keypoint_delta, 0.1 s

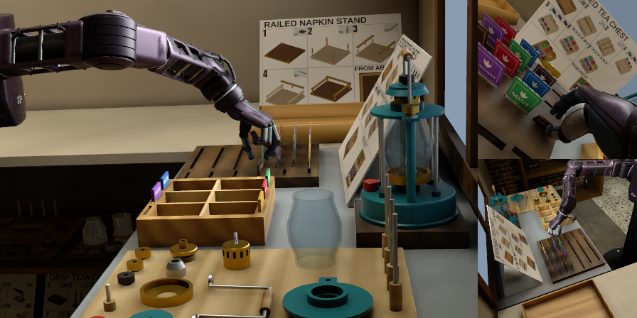R 19 380 1565, -1 100 1, 100 1 -9, 18, tips 13 24 105, 20 54 105, 6 55 105, -8 34 56, -18 33 50. Base. Camera 1263, -1 24 97, 100 6 0

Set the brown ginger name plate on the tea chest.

R499516499512501499490500501t500506500i500494500m499495500r500500499l500500500 B500500500
